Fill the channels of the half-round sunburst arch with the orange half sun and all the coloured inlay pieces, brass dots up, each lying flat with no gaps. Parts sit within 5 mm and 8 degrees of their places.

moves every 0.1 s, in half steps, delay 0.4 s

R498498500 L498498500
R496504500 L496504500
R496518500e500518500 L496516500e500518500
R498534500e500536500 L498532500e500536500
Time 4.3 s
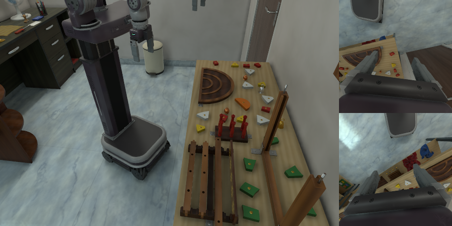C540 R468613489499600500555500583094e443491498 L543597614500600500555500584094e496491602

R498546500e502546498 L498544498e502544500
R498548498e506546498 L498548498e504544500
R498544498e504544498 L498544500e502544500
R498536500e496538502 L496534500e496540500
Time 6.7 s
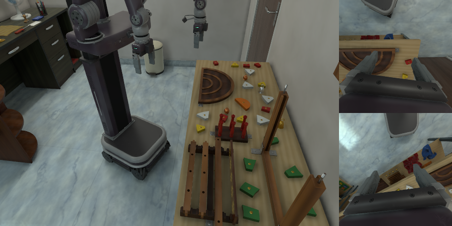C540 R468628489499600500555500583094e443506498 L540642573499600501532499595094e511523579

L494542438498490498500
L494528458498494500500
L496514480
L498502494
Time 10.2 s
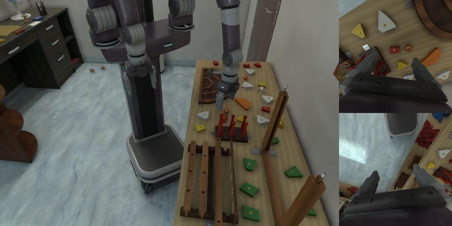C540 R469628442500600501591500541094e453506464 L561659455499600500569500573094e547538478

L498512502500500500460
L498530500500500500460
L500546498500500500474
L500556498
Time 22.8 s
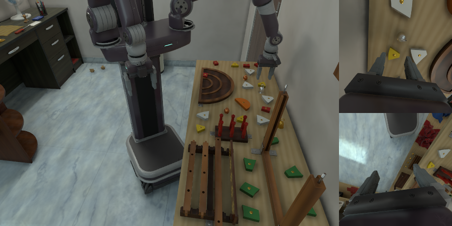C540 R469628442499600501591500541094e453506464 L628668521500600500400500510052e589555526

L498514500
L498506500
hold
hold
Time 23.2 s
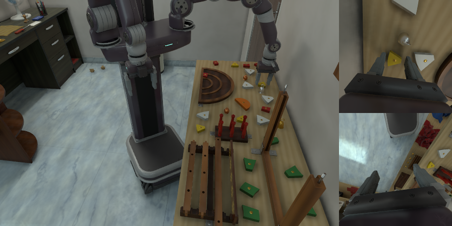C540 R469628442499600501591500541094e453506464 L628677522500600500400500510052e590563526

hold
hold
hold
L498496502
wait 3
L498498502500500500482
hold
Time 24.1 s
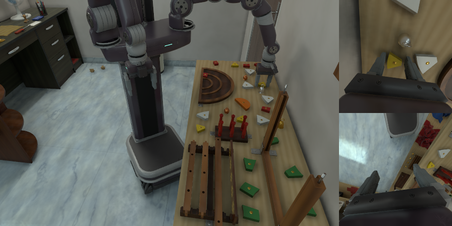C540 R469628442499600501591500541094e453506464 L628679522500600500401500510052e590564526

hold
hold
L498490500
L498476500500500500495
L492458502500498500500
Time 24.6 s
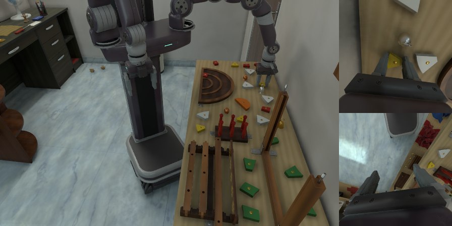C540 R469628442499600501591500541094e453506464 L628679522500600500401500510038e590565526

L484440506500494500500
L464438512500484500500
L434452522500472502500
L412470531500464502500
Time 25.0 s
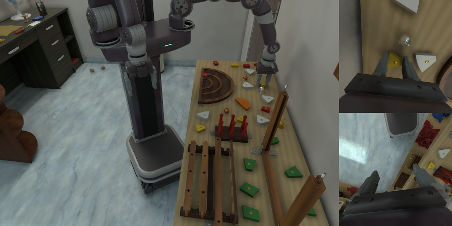C540 R469628442499600501591500541094e453506464 L628676522500600500401500510038e589560526

L402484533500462502500
L400494533500462500500
L400498533500462500500
L400498535500462502500
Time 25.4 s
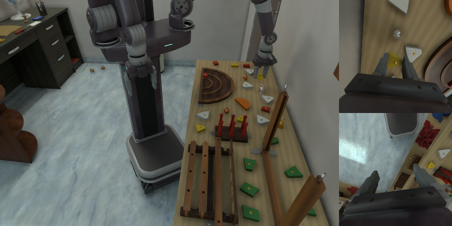C540 R469628442499600501591500541094e453506464 L620666524501600500400501498038e586548528

L400498535500464502500
Re500500502 L400498533500464500500e494492530
L400498531500464500500
L404500531500464502500
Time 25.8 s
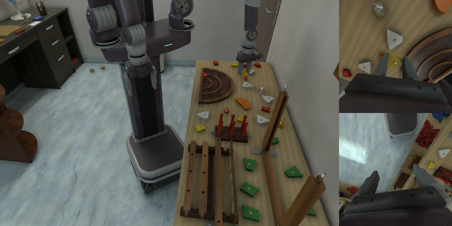C540 R469628442499600501591500541094e453506464 L599664532501600500405501470038e581540533

L410502529500466502500
L424508525500470500500
L440518520502476500500
L460524512502484500500
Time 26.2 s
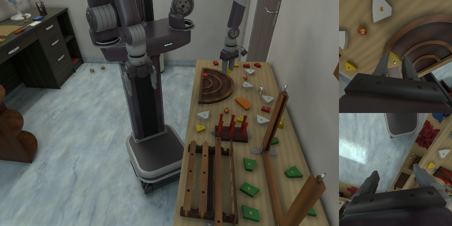C540 R469628442499600501591500541094e453506464 L577664539501600500417501445038e578538539

L482526504500492500500
L494518500
L498506500
hold
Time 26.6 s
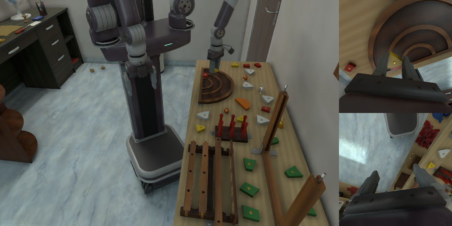C540 R469628443499600501591500541094e453506464 L560668545501600500432500426038e576545549

hold
hold
hold
L500500500
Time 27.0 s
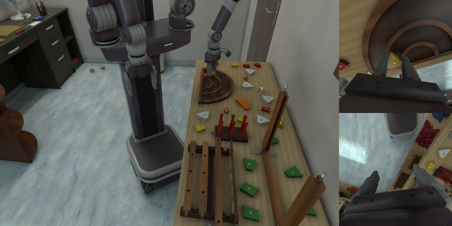C540 R469628442499600501591500541094e453506464 L559671545501600500434500425038e577548550

hold
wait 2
L498508500
L498518500502498500500
L500518500
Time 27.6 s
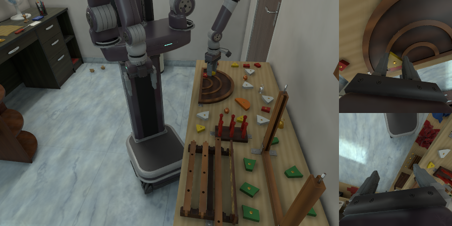C540 R469628442499600501591500541094e453506464 L559671545501600500434500425038e577548550

L500514500
L496510500500498500500
L494508502500496500500
L496506502
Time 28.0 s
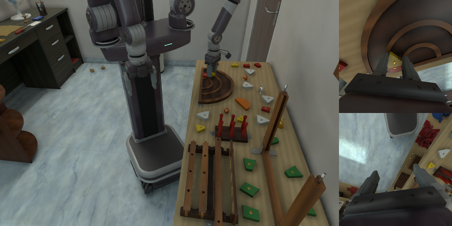C540 R469628442499600501591500541094e453506464 L559674545500600501434501424038e578551549

L498504502
hold
hold
L498498500
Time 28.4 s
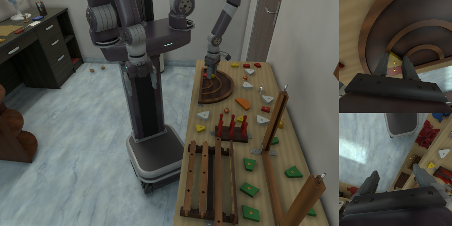C540 R469628442499600501591500541094e453506464 L559676546500600501436501423038e578553550

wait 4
L496498500
hold
hold
hold
L498498500500498500510
L498498500500498500507
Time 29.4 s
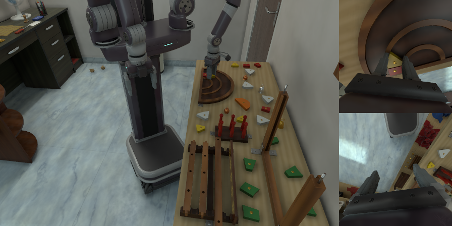C540 R469628442499600501591500541094e453506464 L559677546500600501436501423038e578554550

hold
hold
L498492500
L498478500
L506462504500504498500
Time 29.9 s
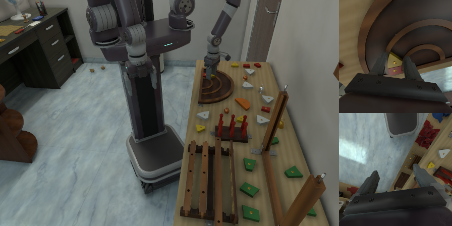C540 R469628442499600501591500541094e453506464 L559677546500600501437501423045e578554550

L518448510500510498500
L538450522500520500500
L562466536500534502500
L580482547500540500500
